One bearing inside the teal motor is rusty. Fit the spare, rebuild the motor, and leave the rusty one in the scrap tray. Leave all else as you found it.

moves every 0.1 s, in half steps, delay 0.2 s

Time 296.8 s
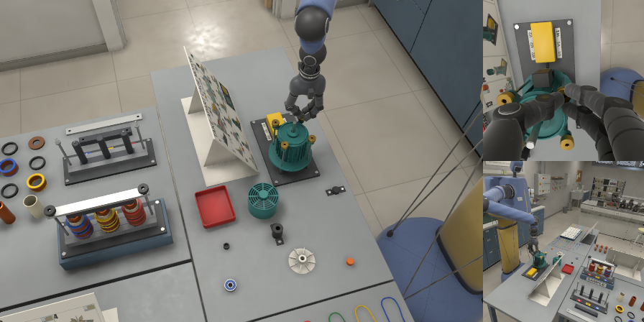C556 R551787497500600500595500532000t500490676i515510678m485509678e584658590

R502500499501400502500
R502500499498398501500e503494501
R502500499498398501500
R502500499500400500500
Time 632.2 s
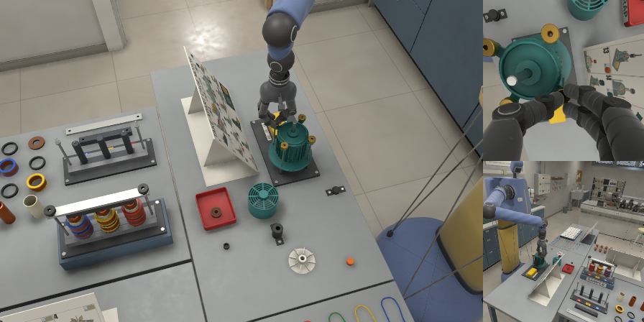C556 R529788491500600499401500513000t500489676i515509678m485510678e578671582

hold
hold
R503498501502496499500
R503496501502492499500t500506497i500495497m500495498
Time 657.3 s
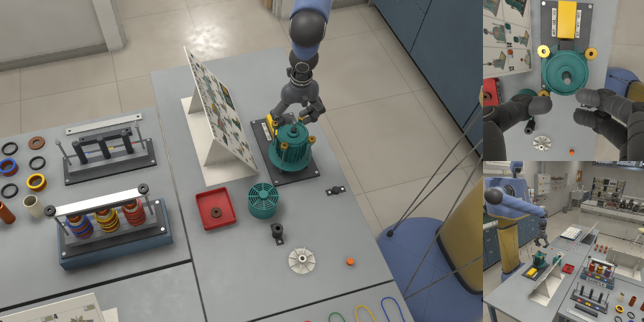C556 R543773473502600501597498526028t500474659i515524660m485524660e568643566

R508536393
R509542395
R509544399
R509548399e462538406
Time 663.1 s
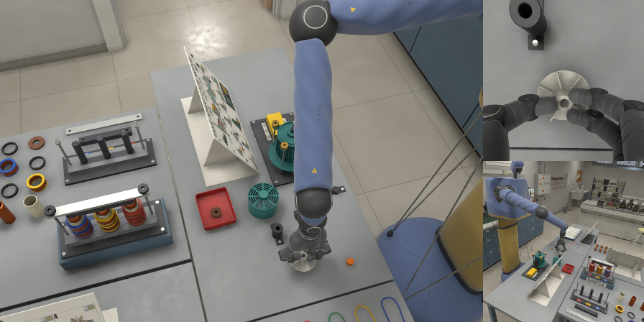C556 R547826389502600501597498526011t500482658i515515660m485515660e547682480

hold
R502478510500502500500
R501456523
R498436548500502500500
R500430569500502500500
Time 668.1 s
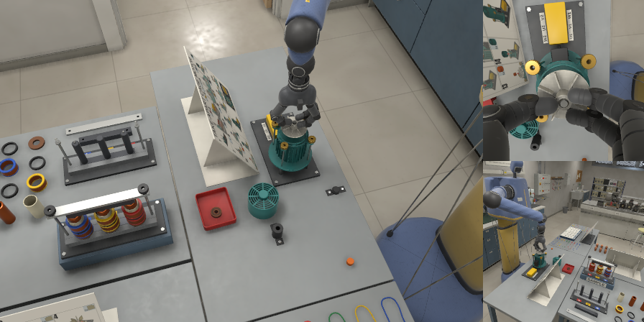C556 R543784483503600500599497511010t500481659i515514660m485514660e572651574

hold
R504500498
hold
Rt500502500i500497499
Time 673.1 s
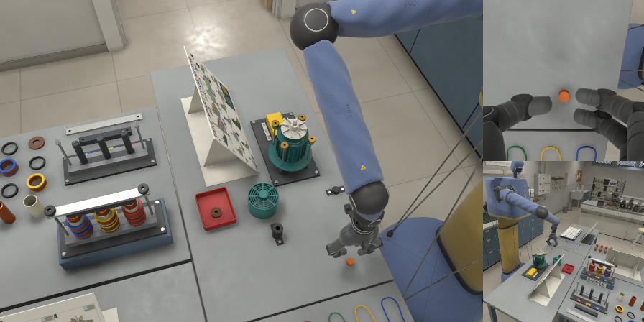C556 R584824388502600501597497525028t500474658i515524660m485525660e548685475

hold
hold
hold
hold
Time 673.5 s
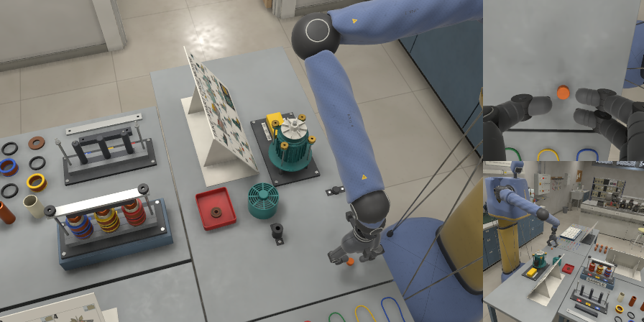C556 R584827387503600501597497525028t500474658i515524660m485525660e548687474

R499514498
R500528500
R503536501
R503532501
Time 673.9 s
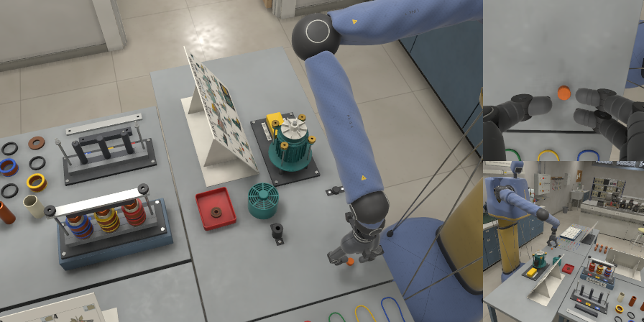C556 R584830387503600501597497525028t500474658i515524660m485525660e549690474

R502528499
R501520497
R504512498
hold
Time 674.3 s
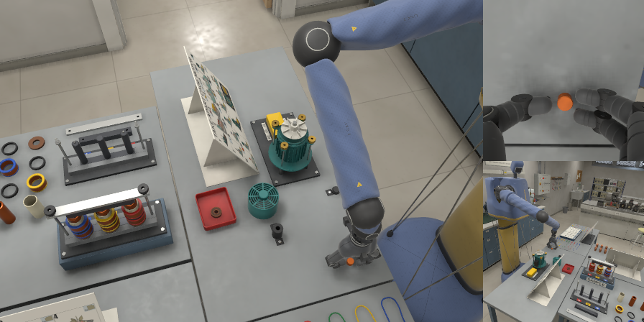C556 R584836387503600501597497525028t500474658i515524660m485525660e550694473

hold
hold
Rt500507501i500495500m500495500
hold
Rt500506500i500495500m500495500
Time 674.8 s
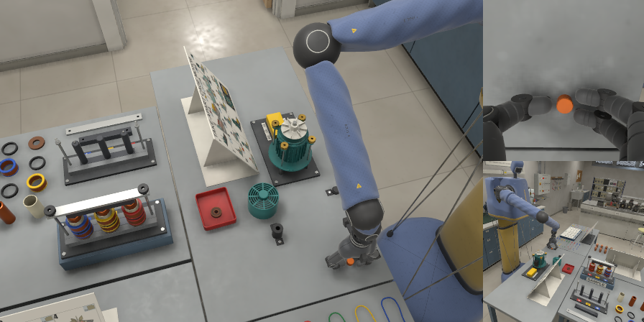C556 R584837387503600501597497525027t500475658i515524660m485524660e550695474

Rt500504500i500495500m500495500
Ri500495500m500495500
Rt500502500i500495500m500495500
Rt500498500i500495500m500495500
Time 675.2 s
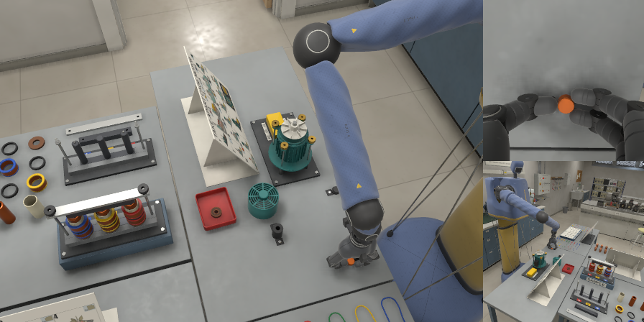C556 R584837387503600501597497525014t500481659i515518660m485518660e550695474

Rt500501498i500499499m500499499
Rt500504497i500498498m500497498
Rt500508495i500496497m500496497
Rm500495497
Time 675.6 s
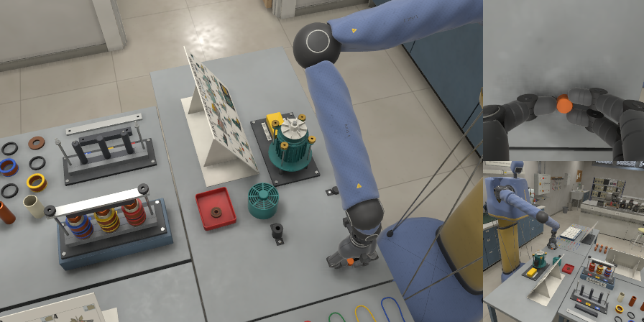C556 R584837387503600501597497525012t500481658i515515660m485515660e550695474

Rt500507497i500494497m500494497
hold
hold
R502492499
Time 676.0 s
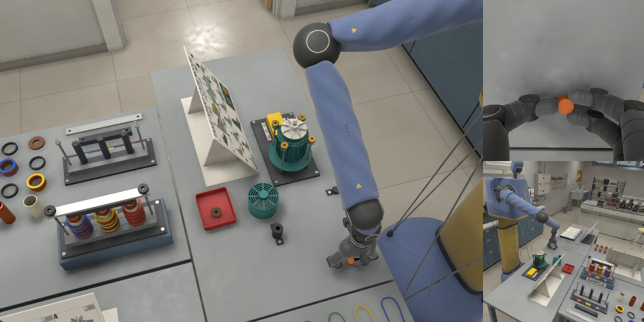C556 R584837387503600501597497525010t500483657i515515660m485515660e550695474

R502488499e498488496
R501480497
R503476497
R502474499
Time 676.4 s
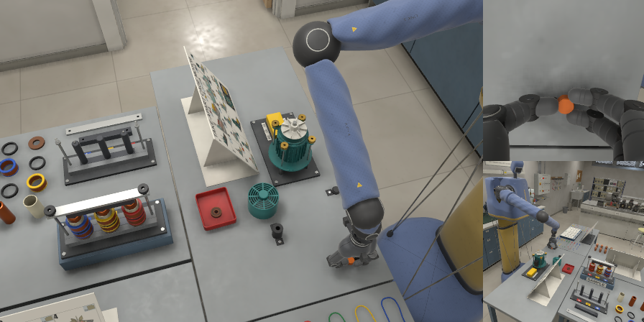C556 R584835387503600500597497525010t500483657i515515660m485515660e550692473

R502476499
R502484499
hold
hold
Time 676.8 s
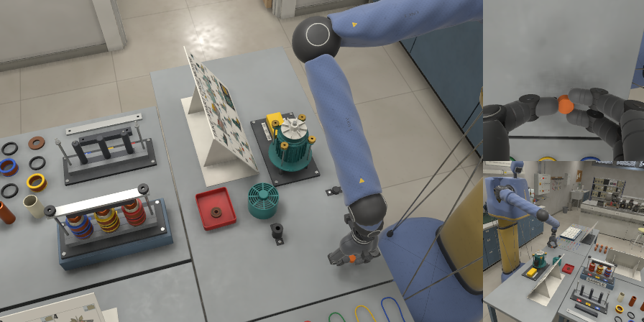C556 R584830387502600500597498525010t500483657i515515660m485515660e549690474

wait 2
R499480507
R493460520
R483444544500502500500
R474442564
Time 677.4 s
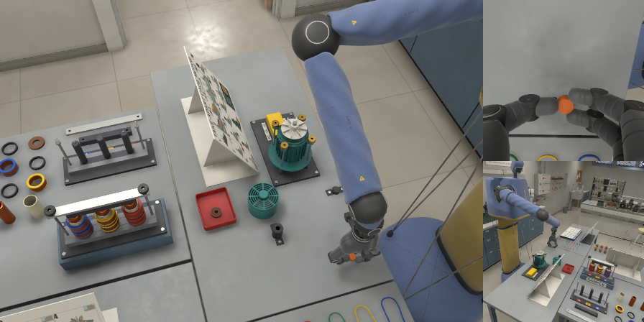C556 R583827389502600500597498525010t500483657i515515660m485515660e548687477

R467438578500504500500e489446589
R466440581502504499500e492446592
R466440581502504499500e497450594
R466442581502504499500e502450594
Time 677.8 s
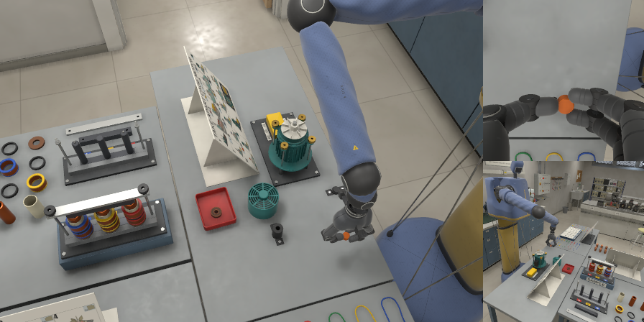C556 R577815404502600500597498523010t500483657i515515660m485515660e546676494

R466444581502504499500e506452595
R467446583502504499500
R466444585502504499500t500506498i500493496
R466446587502506499500
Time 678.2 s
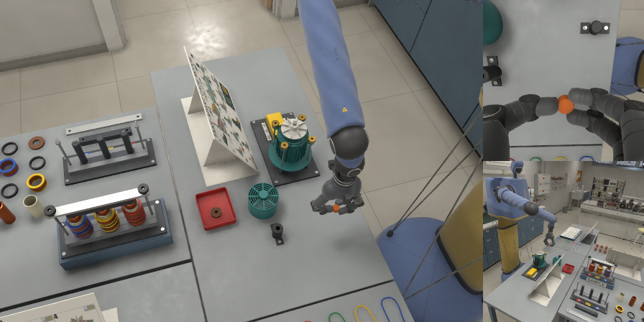C556 R569803422502600500598498520010t500483657i515515660m485515660e547666514

R465446583500506500500e525452600
R465446583500504500500
R465448583502504499500
R466450585502504499500
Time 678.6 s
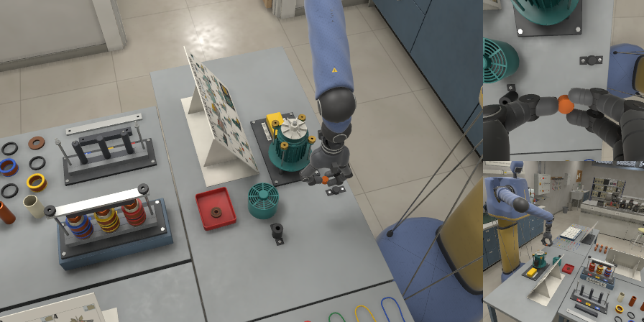C556 R561792440502600500599498517010t500483658i515515660m485515660e552656536

R464448586502504499500e541466591
R466450587502504499500e544468588
R462450587503506501500e547472589
R464454586e548478582
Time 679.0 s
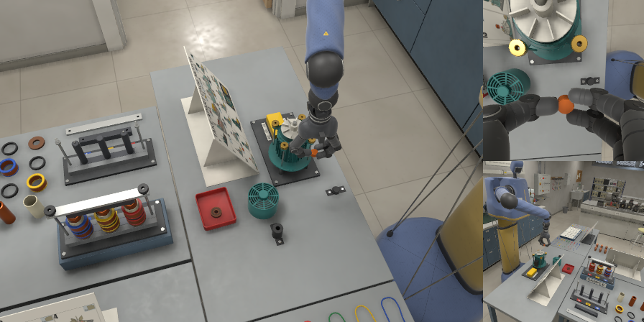C556 R553782459503600500599497514010t500483658i515515660m485515660e561649555

R465458583502502499500e549482577
R468464580502502499500e548486569
R475478562e536492550
R484496541
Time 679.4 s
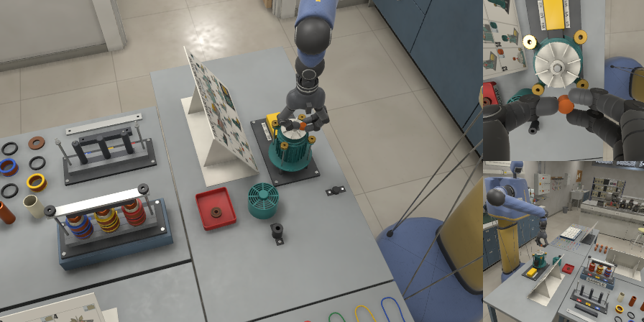C556 R545773477503600500599497511010t500483658i515515660m485515660e571645572

R490510519
R498520505
R502516499501502502500
hold
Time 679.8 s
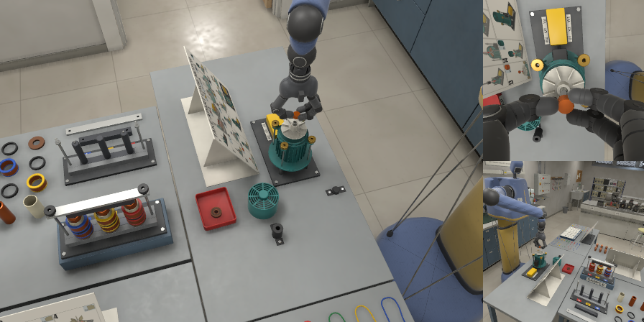C556 R543775483503600500599497511010t500483658i515515660m485515660e574646575

hold
hold
R504506498i500491495m500493497
R504516498t500508497i500490495m500492496
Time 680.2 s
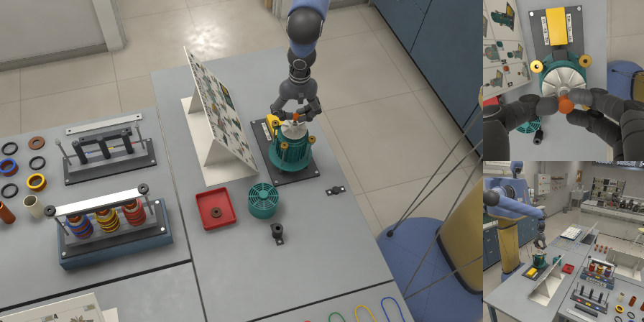C556 R543776483502600500599498510010t500483658i515515660m485515660e574646575

R504520498
R502516499i500490494m500492496
R504512498t500509496
R504510498
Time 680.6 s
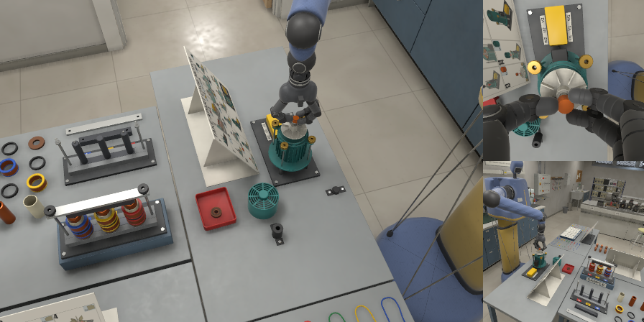C556 R543780483502600501599498510009t500483658i515515660m485514659e573649575

R504510498
R504512498
R504512498
R504510498
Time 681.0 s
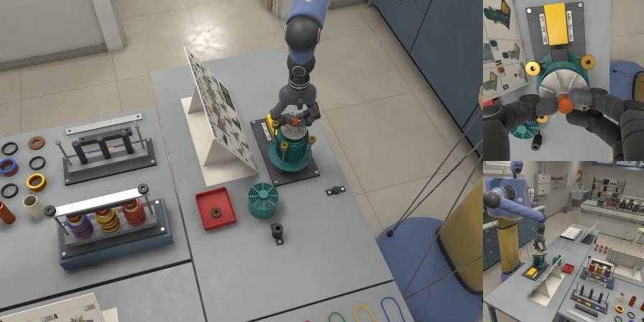C556 R543783483502600500599498510009t500483658i515515660m485514659e572650575

R504508498
hold
hold
R502500499e501498502
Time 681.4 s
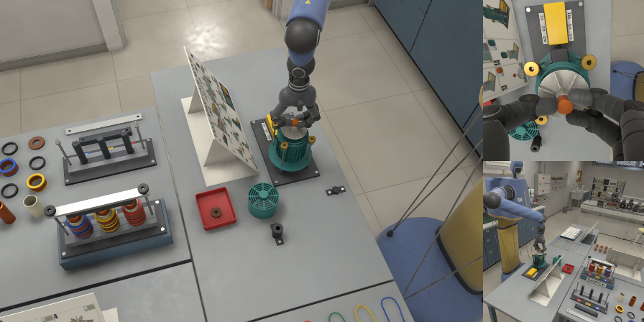C556 R543784483502600500599498510009t500482658i515515659m485514659e572651574

R502496499
R502492499
R504488498
hold
hold
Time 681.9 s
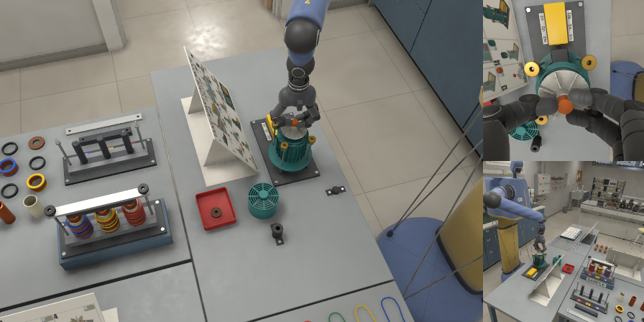C556 R543784483503600501599497510009t500483658i515515659m485514660e572650574

hold
Rt500505498i500495497m500496498
Rt500500499i500500499m500499500
Rt500499500i500502500m500502500
Rt500497500i500503500m500503500
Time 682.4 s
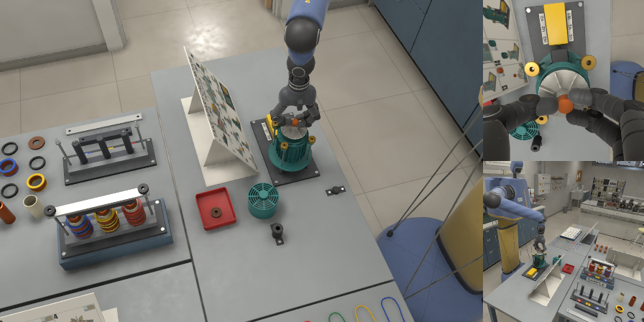C556 R543783483502600500599498510010t500482659i515515660m485515660e572650574

Rt500497499i500504500m500504499
Rt500493499i500508500m500508500
Rt500493499
Rt500496500
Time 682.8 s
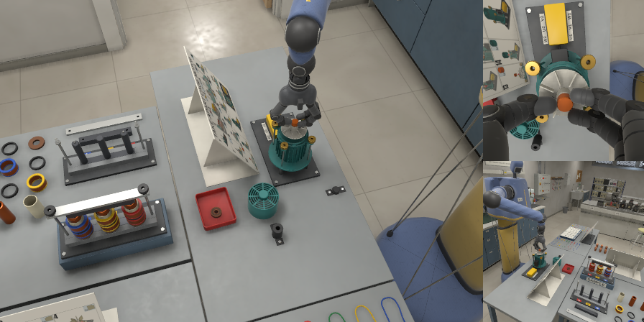C556 R543782483502600500599498510017t500479659i515519660m485518660e573649574

Ri500502500
hold
hold
hold
R503474497t500497500i500503500m500504500
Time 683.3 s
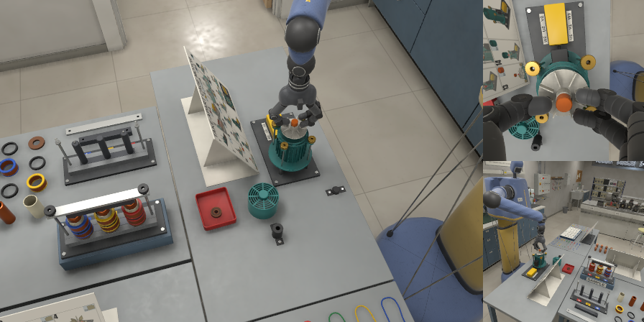C556 R543783483502600500599498510028t500474658i515525660m485524660e573649574

R500452494500498500500t500495500i500505500m500505500
R490444476
R479458454500498500500
R462480429500496500500e458486435
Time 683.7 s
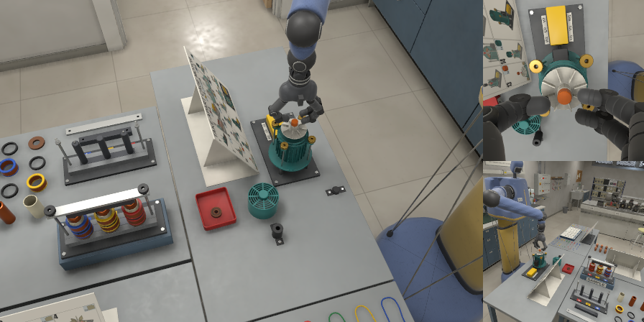C556 R542776481502600500599498511036t500470658i515528660m485528660e573646574

R453504411502494499500e445494412
R450524404502492499500e441508399
R452538403500492500500e447522401
R455550410498492501500
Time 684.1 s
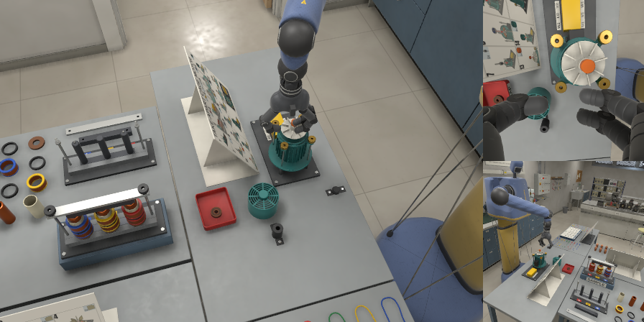C556 R533775465503600501599497515038t500469658i515529660m485529660e562644557

R457558416499492503500
R461570425499492503500
R465578430499492503500
R473586444499492503500e475556428
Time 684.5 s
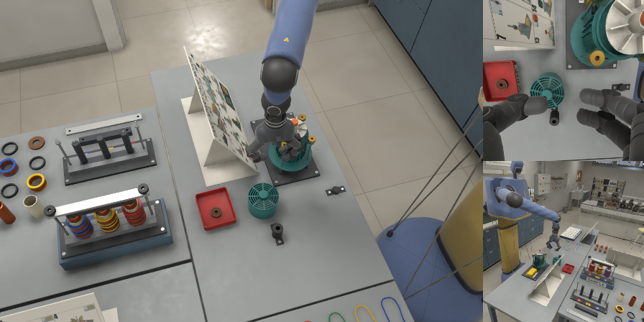C556 R523788447503600501598496521038t500469658i515529660m485529660e553652537

R481586458e482556445
R491572478499498503500
R498552494499498503500
R501526502
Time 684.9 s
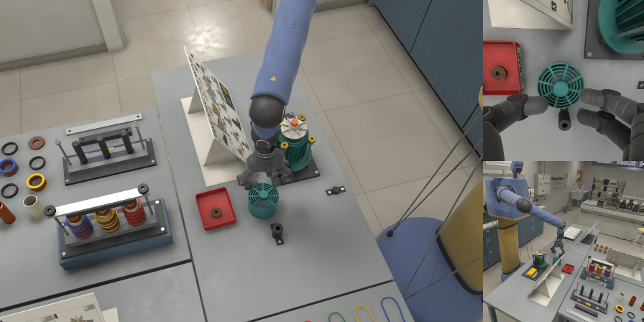C556 R518806437504600501597496524038t500469658i515530660m485529660e549663523

hold
R504498498
hold
R503500497
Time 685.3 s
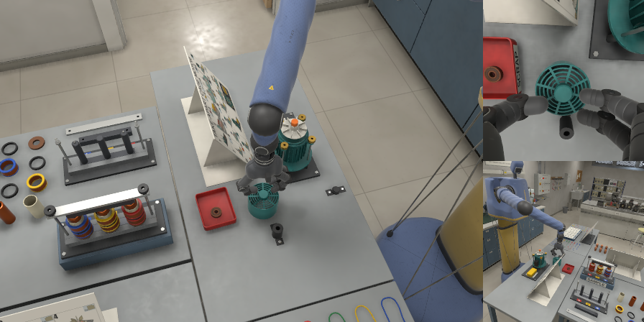C556 R518809438503600501597497525038t500469658i515530660m485529660e549665523

R504514498
R504530498
R504536498
R502530499
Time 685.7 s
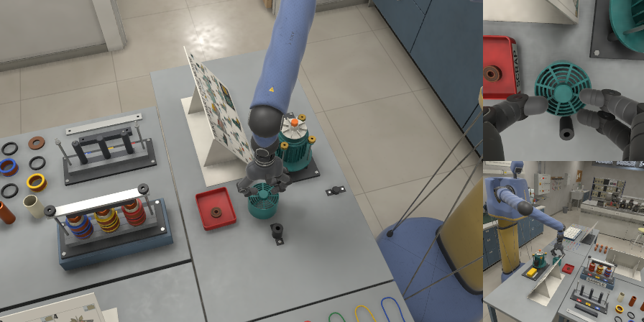C556 R518813438503600501597497525038t500469658i515530660m485529660e548668522

R502516499
hold
hold
R504498498
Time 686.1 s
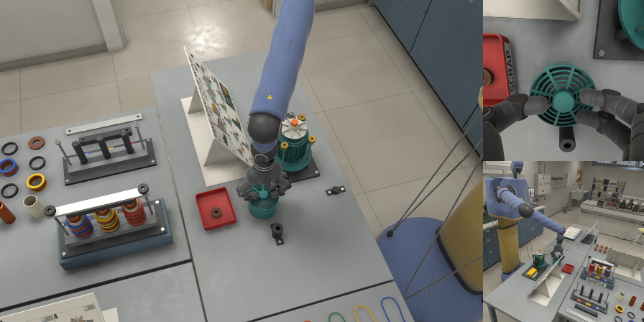C556 R518817437503600501597497525038t500469658i515530660m485529660e548671521

Rt500506500i500496500m500495500
Rt500507500i500495500
R502496499i500495500m500495500
Ri500495500m500495500
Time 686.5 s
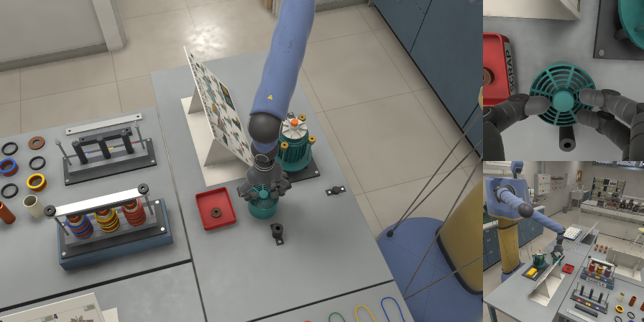C556 R518817437503600501597497525031t500473659i515527660m485526660e548671521

Ri500495500m500495500
Rt500502500i500495500m500495500
Rt500503500i500495500m500495500
Rt500499500i500495500m500495500
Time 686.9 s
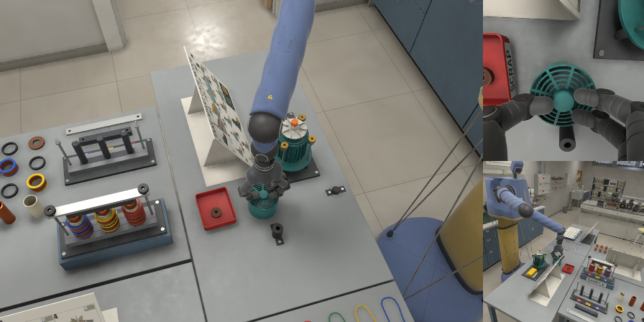C556 R518817438503600501597497525022t500476659i515521660m485520660e548671522

Rt500499500i500499500m500499500
Rt500503498i500497498m500497498
Rt500508496i500495497m500495497
Rt500511495i500492496m500493496
hold
Rt500512495i500490496m500491496
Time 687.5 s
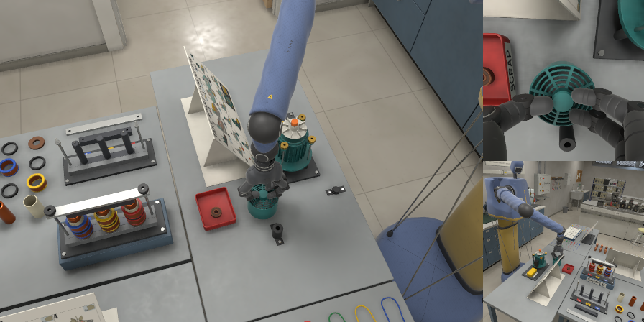C556 R518817437502600501597497525020t500476659i515520661m485518661e548671522

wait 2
R504494498i500490495
R504488498
R502480499e500488500
R501472497
R501470497
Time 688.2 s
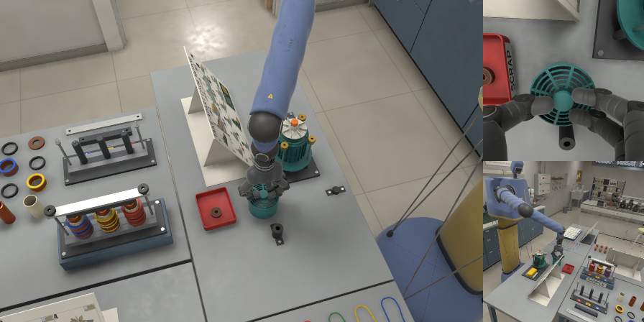C556 R518816438503600501597497525020t500476660i515520661m485518661e548669522

R504474498
R504482498
hold
hold
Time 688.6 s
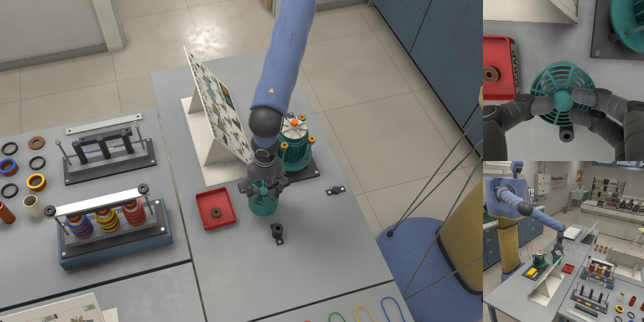C556 R518811437502600501597497525020t500476660i515520661m485518661e549666523

hold
R502472499500502500500
R503444501500504500500
R504414505500508500500
R511402511500512500500e509446533
